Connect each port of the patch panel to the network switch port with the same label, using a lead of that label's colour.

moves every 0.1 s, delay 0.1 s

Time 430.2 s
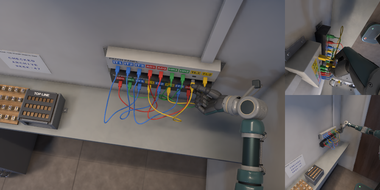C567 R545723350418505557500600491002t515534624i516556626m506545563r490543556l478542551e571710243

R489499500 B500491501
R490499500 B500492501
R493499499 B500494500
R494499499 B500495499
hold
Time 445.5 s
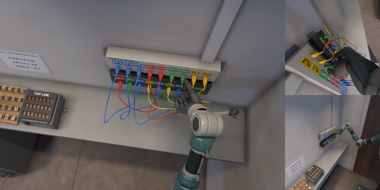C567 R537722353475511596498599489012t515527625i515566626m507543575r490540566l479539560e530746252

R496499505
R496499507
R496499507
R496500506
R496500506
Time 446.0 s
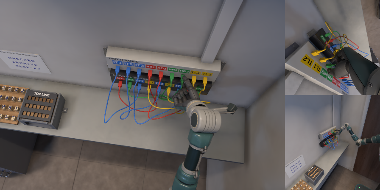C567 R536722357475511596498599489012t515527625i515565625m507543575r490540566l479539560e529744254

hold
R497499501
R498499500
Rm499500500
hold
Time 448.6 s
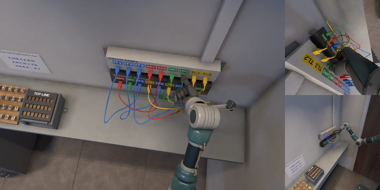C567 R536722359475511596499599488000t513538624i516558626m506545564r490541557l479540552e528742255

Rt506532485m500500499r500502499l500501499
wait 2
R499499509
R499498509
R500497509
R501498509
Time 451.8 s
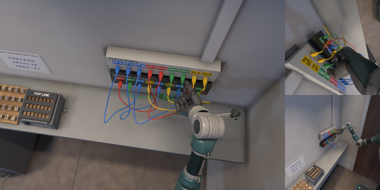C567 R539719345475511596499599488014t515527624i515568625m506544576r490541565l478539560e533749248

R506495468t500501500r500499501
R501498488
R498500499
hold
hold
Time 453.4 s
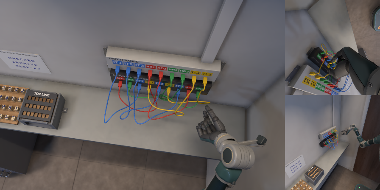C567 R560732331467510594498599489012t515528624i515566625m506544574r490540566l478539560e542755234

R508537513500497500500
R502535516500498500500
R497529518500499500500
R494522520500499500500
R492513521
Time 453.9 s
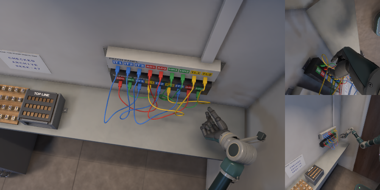C567 R563751339462510592498599489012t515528624i515566625m506544574r490540566l478539560e539756235

R490506521
R490502520
R491501518
R494500511
R497499503
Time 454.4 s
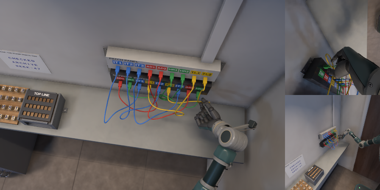C567 R558754350462510592498599489012t515528624i515566625m506544574r490540566l478539560e537753241

hold
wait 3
R498499499
hold
R498500500
hold
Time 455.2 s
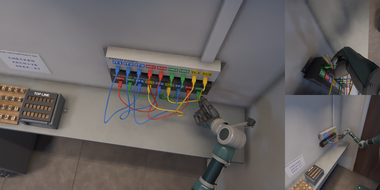C567 R558754350462510592498599489012t515528624i515566625m506544574r490540566l478539560e537753241

R499499499
hold
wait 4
R498499501
R496499503
R495500505
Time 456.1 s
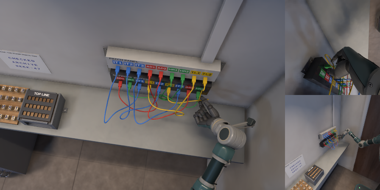C567 R558754351462510592498599489012t515528624i515566625m506544574r490540566l478539560e536752242

R495500506
R495499507
R494499507i500500501
R495499505
hold
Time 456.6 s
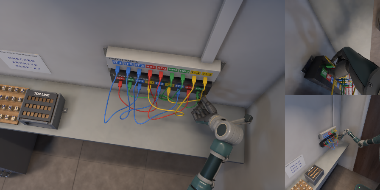C567 R556754355462510592498599489012t515528624i515566626m506544574r490540566l478539560e535751245

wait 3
Ri499500499
Rt500505500i500493499
Ri500494500
Rt500505500
Rt500504500i501494500
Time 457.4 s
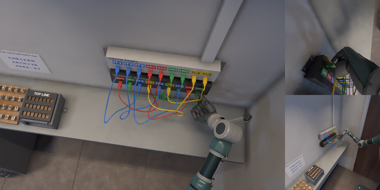C567 R556755355462510592498599489005t515533624i515561626m506544574r490540566l478539560e535751245

Rt500504500i501493500
Rt500504500i500498499
Rt500505499i501492498
Rt502517494i504480492m500500498r500500498l501500498
Rt503528488i506469486m500500497r500500497l501500497
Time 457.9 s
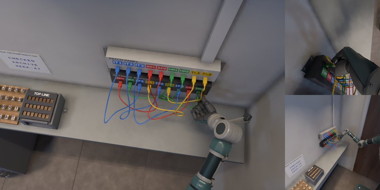C567 R556755355462510592498599489000t515536624i517558626m506544574r490540566l479539560e535751245

Rt504531486i506467483m500500497r500500497
Rt503530486m500500497r500500497l501500497
Rm500500497r500500497
Rm500500497r500500497l500500498
R498499501m500500497r500500497l500500498
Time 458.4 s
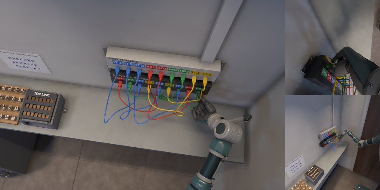C567 R556755355462510592498599489000t514537624i516557626m506544569r490540561l479539555e535751245

R499499503
R499499504i507467483m500500497r500501497l500501498
R499499505500500500500
R499499507m500500497l500501498
R499499508
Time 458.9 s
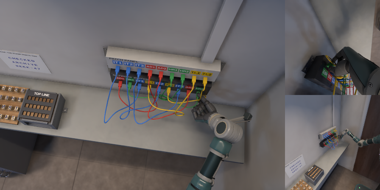C567 R556755355462510592498599488000t513537624i516557626m507544565r491541557l479540552e536749246

R499499508m500501498r499501499l500501499
R499499508
hold
R498499507r500502499l500501499
hold
hold
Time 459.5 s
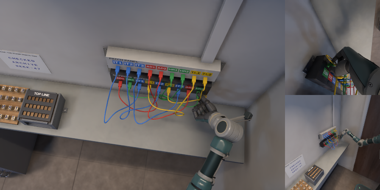C567 R556755356461510592498599488000t512538624i516558626m507545563r490543556l478542551e536749246

R498498508
R499497508
R500496508
R500497508
R500498509
R500500509
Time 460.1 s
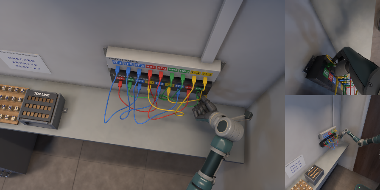C567 R557754356461511592498599488000t511538623i516558626m507545563r490543556l478542551e536748247

R499501509
R498503509
R497503510
R497502510
R497500510
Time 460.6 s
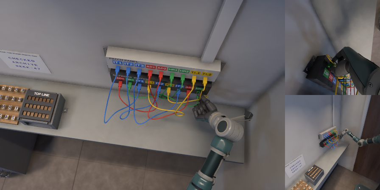C567 R557755356461510592498599488000t510538623i516557626m507545563r490543556l478542551e536748247

hold
R498499509
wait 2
R499499504t508525489i506469485m500500501r500500501l500499501
R499499499t506512495i503484493m500500503r500499502l500500503
R499499499t505495500i500502498m500497507r500499505l501498506
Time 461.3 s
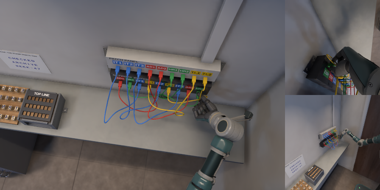C567 R557754356461510592498599488000t511538623i516558626m507545564r490543556l478542551e536749246

R499499499t504490501i499508499m500499505r500498505
R502498492t504489501i499510499m500500507e506502494
R505496483i499509500m500500505r500500503l500500502
R509496474t500497500r500500502l500500502
R511496468t500500501i500500501r500500502
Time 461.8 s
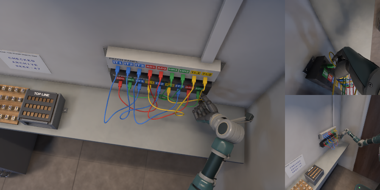C567 R558754352462510592498599489014t515526624i515568625m507543573r490541563l478540557e538752242

R511496463t500501500r500500502
R510496460r500500502l500500501
R505497455
R499498454i500499500r500499501l501499501
R497498469
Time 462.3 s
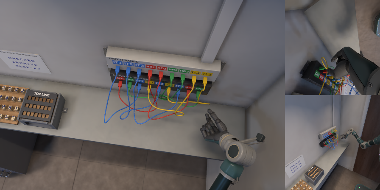C567 R564753331462510592498599489013t515527624i515567626m507543574r490541565l478540559e540761227

hold
hold
R499500501
hold
hold
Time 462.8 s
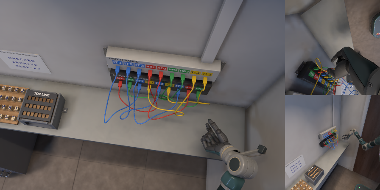C567 R563753326462510592498599489013t515527624i515567626m507543574r490540566l479539560e540762225

R499499498
R499499498
hold
hold
hold
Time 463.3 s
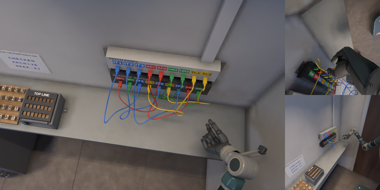C567 R563752326462510592498599489013t515527624i515567626m507543574r490540566l479539560e540762225

hold
hold
hold
hold
hold
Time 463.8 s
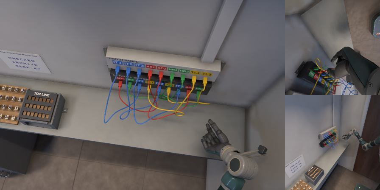C567 R563752326462510592498599489013t515527624i515567626m507543574r490540566l479539560e540762225

done
